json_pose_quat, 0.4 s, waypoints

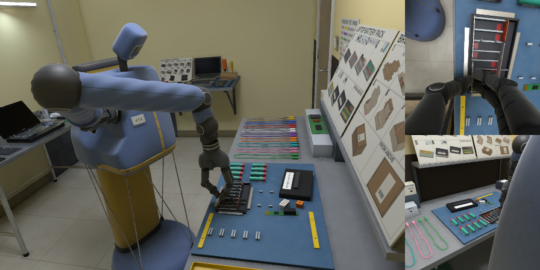R 668 -138 858, 8 3 -100, 91 40 8, 0, tips 0 -10 176, 15 9 178, -15 10 178. Base. Camera 1243 -868 1454, -61 71 -36, 78 62 -10
{"arm": {"position": [0.668, -0.138, 0.858], "rotation": [0.025, 0.546, 0.837, 0.034], "gripper": 0.000, "thumb": [0.000, -0.010, 0.176], "index": [0.015, 0.009, 0.178], "middle": [-0.015, 0.010, 0.178]}, "base": [0.000, 0.000, 0.000]}

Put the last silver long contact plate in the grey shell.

{"arm": {"position": [0.667, -0.140, 0.853], "rotation": [0.030, 0.555, 0.830, 0.045], "thumb": [0.000, 0.001, 0.172], "index": [0.015, -0.001, 0.175], "middle": [-0.015, 0.002, 0.175]}}
